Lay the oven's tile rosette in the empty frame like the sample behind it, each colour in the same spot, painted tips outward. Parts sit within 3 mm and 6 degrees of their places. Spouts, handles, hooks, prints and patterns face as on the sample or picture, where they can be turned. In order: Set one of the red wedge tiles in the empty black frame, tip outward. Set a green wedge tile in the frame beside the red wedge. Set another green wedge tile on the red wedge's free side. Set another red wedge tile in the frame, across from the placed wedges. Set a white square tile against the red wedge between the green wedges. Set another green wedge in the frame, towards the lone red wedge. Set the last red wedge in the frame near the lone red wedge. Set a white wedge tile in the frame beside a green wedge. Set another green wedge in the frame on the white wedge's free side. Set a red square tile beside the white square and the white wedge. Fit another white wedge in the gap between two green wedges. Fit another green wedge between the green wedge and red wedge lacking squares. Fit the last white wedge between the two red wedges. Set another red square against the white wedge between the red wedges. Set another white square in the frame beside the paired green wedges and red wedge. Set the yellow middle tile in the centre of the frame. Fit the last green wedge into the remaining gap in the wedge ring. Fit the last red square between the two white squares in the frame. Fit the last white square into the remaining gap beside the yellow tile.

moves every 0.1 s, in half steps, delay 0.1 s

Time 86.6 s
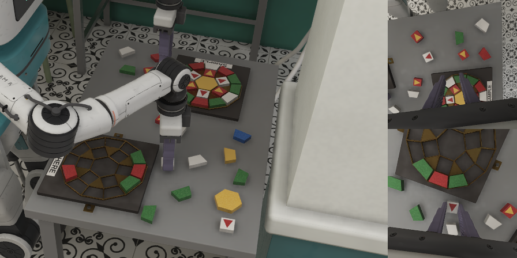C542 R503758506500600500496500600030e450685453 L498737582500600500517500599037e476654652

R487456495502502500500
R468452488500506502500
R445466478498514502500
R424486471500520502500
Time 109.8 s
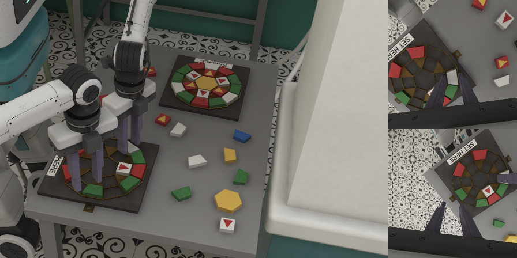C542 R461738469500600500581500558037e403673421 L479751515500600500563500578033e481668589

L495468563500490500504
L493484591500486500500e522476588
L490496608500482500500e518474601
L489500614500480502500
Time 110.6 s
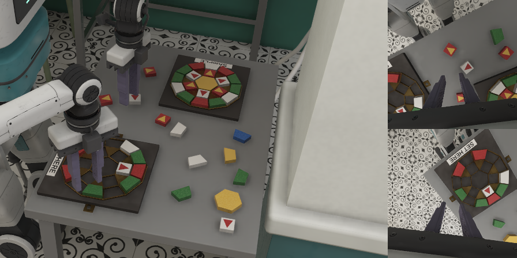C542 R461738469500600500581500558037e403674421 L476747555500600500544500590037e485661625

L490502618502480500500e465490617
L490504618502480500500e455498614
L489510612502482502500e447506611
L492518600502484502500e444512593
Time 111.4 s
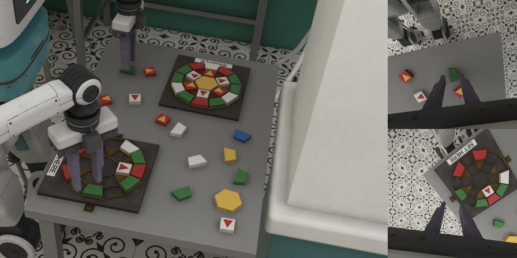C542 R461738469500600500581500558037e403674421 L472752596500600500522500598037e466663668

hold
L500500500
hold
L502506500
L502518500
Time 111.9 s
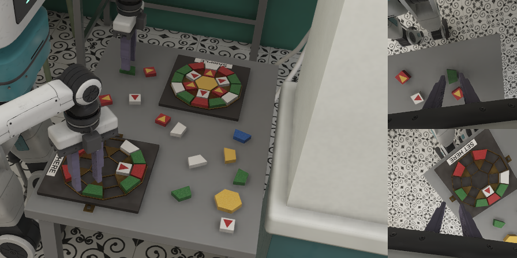C542 R461738469500600500581500558037e403674421 L472753597499600500521500598037e466664668

L500524500
L500520500
L500512500500500498483
L500504500
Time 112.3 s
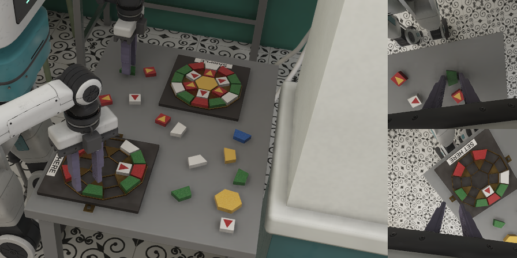C542 R461738469500600500581500558037e403674421 L472757597500600500521500598037e467666668

hold
hold
hold
hold
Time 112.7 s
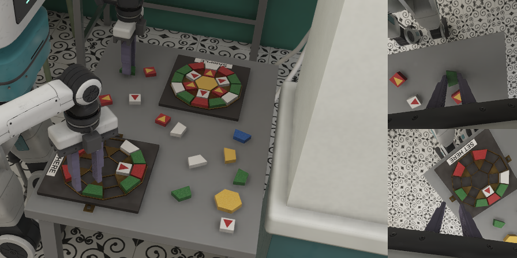C542 R461738469500600500581500558037e403674421 L472758597500600500521500598027e467666668

L500490500
L500474500500502500491
L499460492500510500500
L499452476500526502500
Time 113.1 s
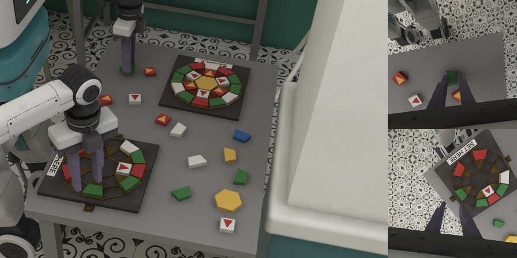C542 R461738469500600500581500558037e403674421 L472755597500600500522500598026e466665668

L501460454500550502500e531470458
L499480436500574500500e545476436
L499494422500588500500e551488424
L498498416500594500500e550496412
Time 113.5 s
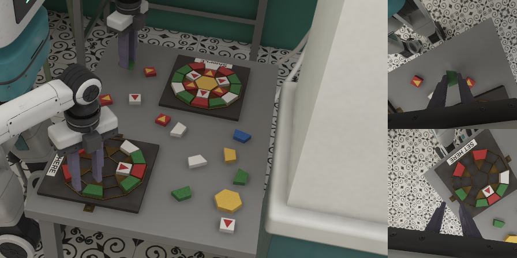C542 R461738469500600500581500558037e403673421 L472747588500600500555500584026e472660660

L498500416498596500500e540496415
L496502416498598500500e533498418
L496500416498598500500e526500414
L498498414498596500500
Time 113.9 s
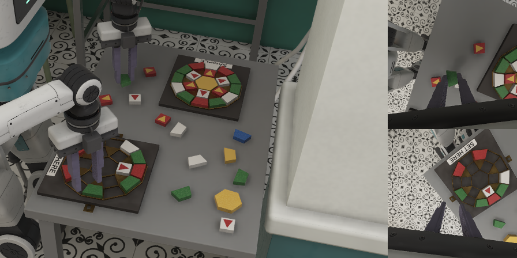C542 R461738469500600500581500558037e403674421 L471747567500600501598500517026e483659636

L498500416498596500500
L498500416498598500500
L498500416498598500500e506506417
L498500416498596498500
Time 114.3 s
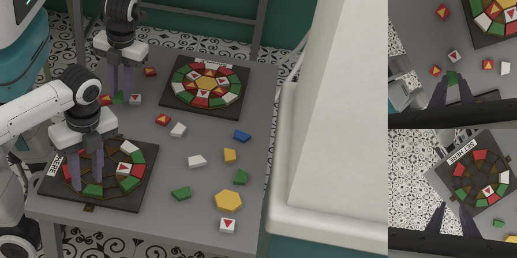C542 R461738469500600500581500558037e403674421 L471747551499600501589501455026e485661622

L498502416498596498500
L498506416498598500500
L499506420498592500500
L498510430498582498500e486512433
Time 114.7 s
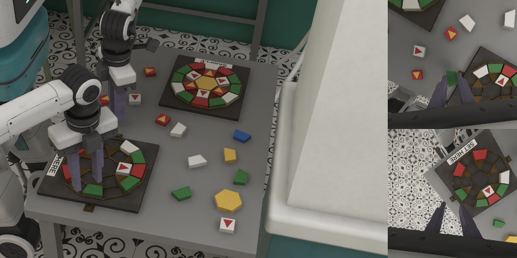C542 R461738469500600500581500558037e403673421 L470748530499600501529501404026e484665600

L499510444498566498500e486506445
L500510462500546500500
L499508478500526500500
hold
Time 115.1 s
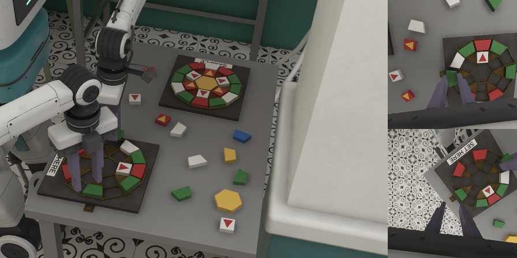C542 R461738469500600500581500558037e403674421 L470750519500600501486501401026e482666591

L500502500498502500500
hold
hold
L500510500
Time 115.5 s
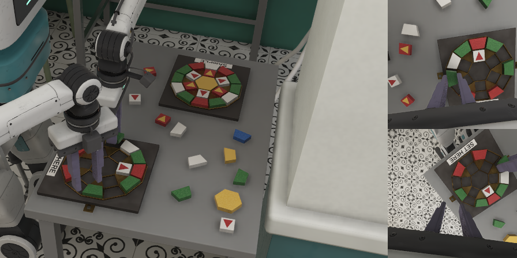C542 R461738469500600500581500558037e403674421 L470750519500600500483500401026e482667591

L500522500
L500524500
L500518500
hold
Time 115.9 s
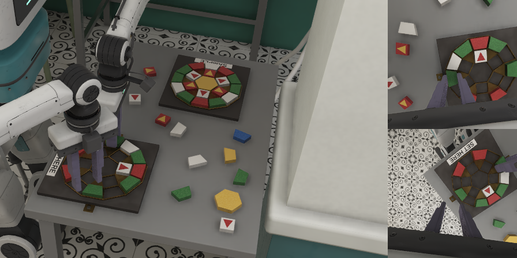C542 R461738469500600500581500558037e403674421 L470754519500600500484500401026e482669591

hold
L500502500500500500510
L500502500500500500507
hold
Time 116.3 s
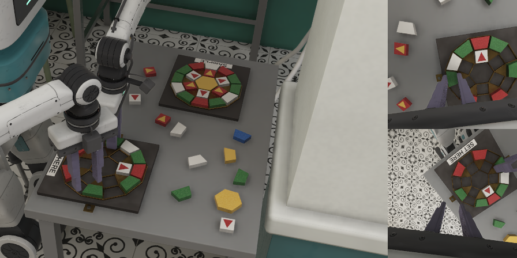C542 R461738469500600500581500558037e403674421 L470755519500600500484500401026e482669591

hold
L500498500
L500488500
L500474504
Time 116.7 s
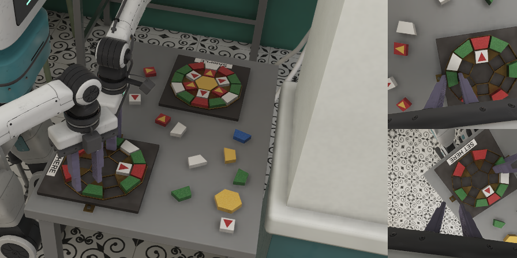C542 R461738469500600500581500558037e403674421 L470755519500600500484500401033e482669591

L507464523500496500500
L512462551500492500508
L520476586500486500500e518474584
L525492612500480500500e517480609
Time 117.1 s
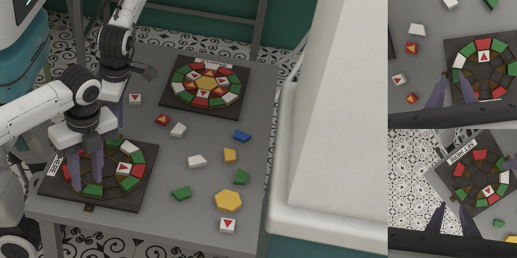C542 R461738469500600500581500558037e403674421 L471748524500600500487500401033e484665597

L529498626502478500500e508484620
L527500630502478502500e497488629
L527500630502478502500e487494628
L529500631502476500500e475496628
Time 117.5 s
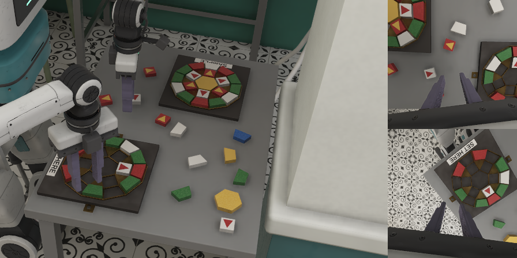C542 R461738469500600500581500558037e403674421 L477747554500600499504499400041e484661630

L529504631502476500500e462496625
L529506627502478502500
L528512616502480502500
L522520600502484500500
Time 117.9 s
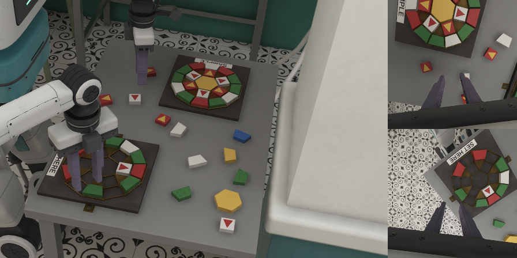C542 R461738469500600500581500558037e403674421 L483747578500600499519499402041e477661651

L517524575502488500500
L510524549502492500500
L507516523
hold
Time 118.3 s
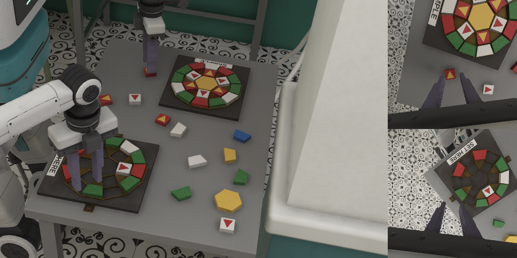C542 R461738469500600500581500558037e403674421 L487753596500600500529500404041e468665666

hold
hold
L500512500
L500524500500498500500
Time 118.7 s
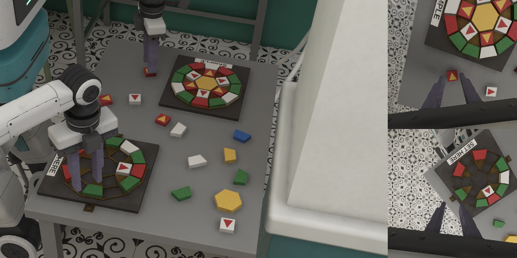C542 R461738469500600500581500558037e403674421 L487753596500600500529500404041e468665666

L500524500
L500516498500500500483
hold
L500502500
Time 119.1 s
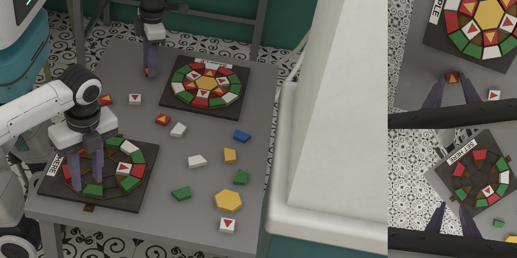C542 R461738469500600500581500558037e403674421 L487757596500600500530500405041e469667665

hold
hold
hold
L500496500
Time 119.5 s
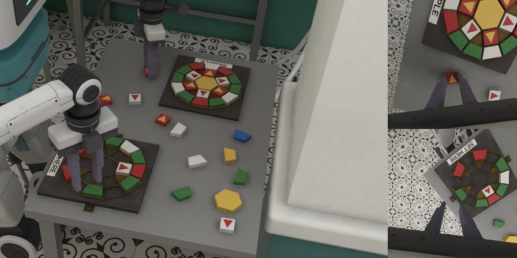C542 R461738469500600500581500558037e403674421 L487758596500600500530500404030e469667665

L500482500e498484502
L500466496500500500490
L497456476500496500500
L492454451500490500500
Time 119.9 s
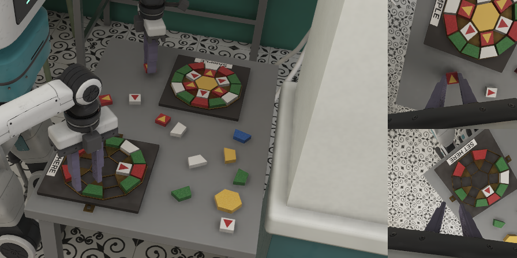C542 R461738469500600500581500558037e403674421 L487751594500600500531500405030e469664664

L488468419500484500500
L485488391500480500500e557488401
L482498379500478500500e555492387
L481498375498476500500e545498382
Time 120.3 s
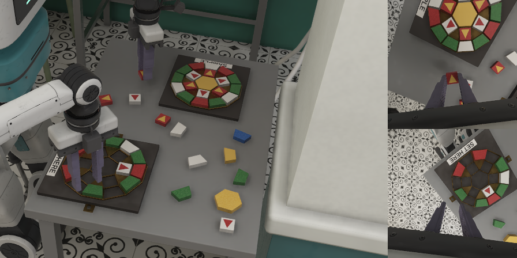C542 R461738469500600500581500558037e403674421 L484747573500600501544501410030e480661645

L481500375498476500500e534504379
L481500375498476500500e524508376
L481500373498476500500e512504380
L481500373498476498500
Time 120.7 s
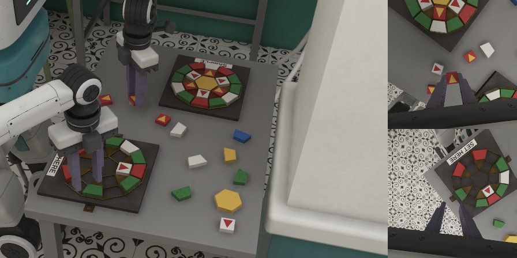C542 R461737469500600500581500558037e403674421 L480747549499600501558501418030e485662624

L481502375498478498500
L484502377498478498500
L485506389498478498500
L487512405498482498500e471514409
